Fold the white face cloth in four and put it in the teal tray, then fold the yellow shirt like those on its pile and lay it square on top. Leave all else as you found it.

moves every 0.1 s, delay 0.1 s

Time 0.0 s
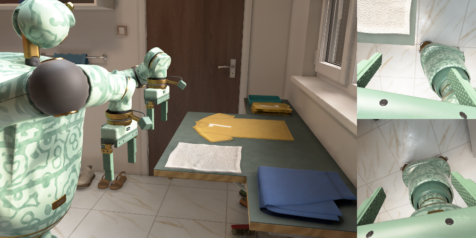C515 R468587453501600500467501406110e457520382 L487577529500600500468500405110e462544593

hold
B500502500
B500506501
B501513503
R500500501 L500500501 B501520505
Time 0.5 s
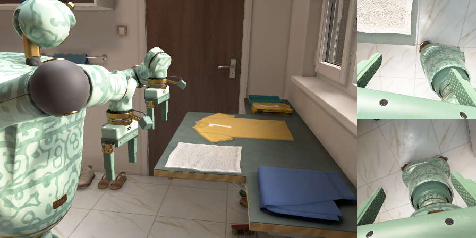C515 R469587454501600501467501406110e458520383 L488577531501600500468501405110e463544594

B501526506
B501532507
B502537509
B502543510
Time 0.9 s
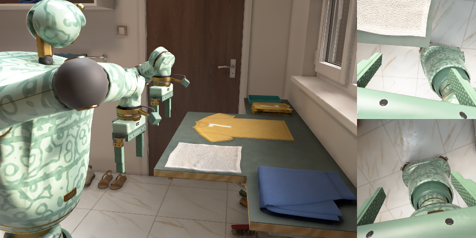C515 R474587467501600501469501405110e463520394 L491577544500600500470501405110e464544605

B502547511
B502551511
B502555512
B502557513
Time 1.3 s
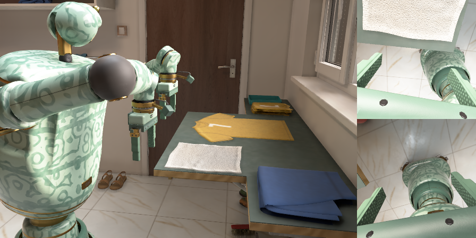C515 R481587489501600500472501404110e472520415 L496577566500600500473501404110e467544626

B502558514
R499499500 B502560514
B502560514
B502559513
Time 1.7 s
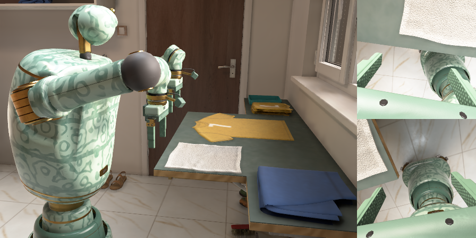C515 R489587516501600500476501403110e483520441 L501577594500600500477501403110e470544652

B502557513
B502556513
B502553512
B502549511
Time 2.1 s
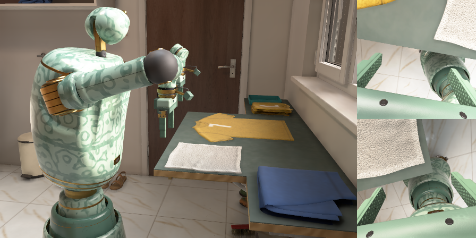C515 R496587543501600500480500402110e493520468 L505577621500600500481500402110e472544679

B502546510
B502541509
B501535508
B501529507
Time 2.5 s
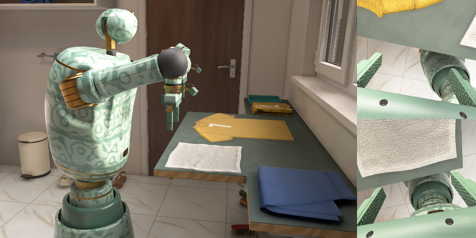C515 R501587564501600500482500402110e500520490 L507577642500600500484500401110e472544699

B501524506
B501517504
B501511503
hold
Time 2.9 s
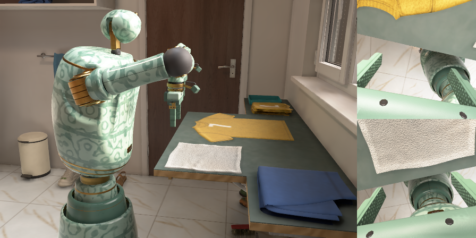C515 R503587574501600500484500401110e504520502 L508577653500600500485500401110e472544711

hold
hold
hold
hold
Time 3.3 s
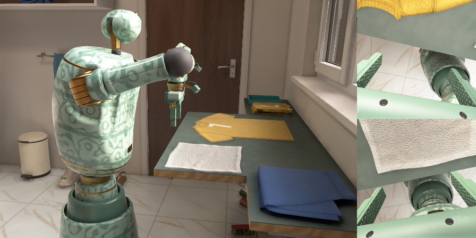C515 R503587574501600500484501401110e504520503 L508577653500600500486500401110e472544712

R500500497500497500500 L501500496500503500500
R500500493500494500493 L502500490500506500493
R500500489500491500500 L504502485500509500500
R500501486500488500494 L504503481500512500489e527512488
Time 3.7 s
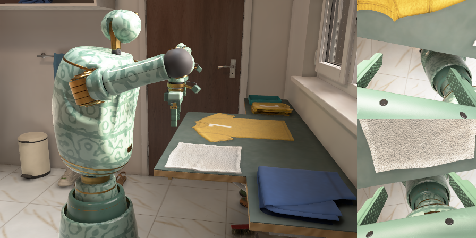C515 R503587573501600500490501401103e504521502 L509577651500600500480500402103e475546711

R500502483500485500500 L505504477500515500500e530509486
R501503482500484500494 L505505475500516500494e529506485
R500504482500484500500 L505507475500517500500e528506484
R500504483500484500494 L505507476500517500494e525505485
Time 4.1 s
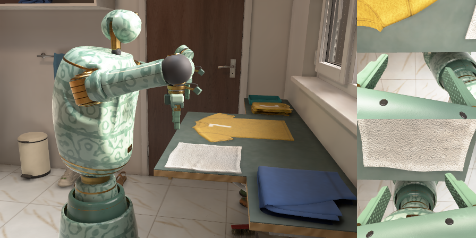C515 R503588565501600501512501401091e503525494 L511579641500600500459500409091e487550705

R500506484500484500500 L504508476500516500500e524506484
R500506484499483500494 L504509477499516499494e521506482
R499507485499483500500 L504510478499517500500e519507484
R500507485500484500495 L503510478499517500494e518506484
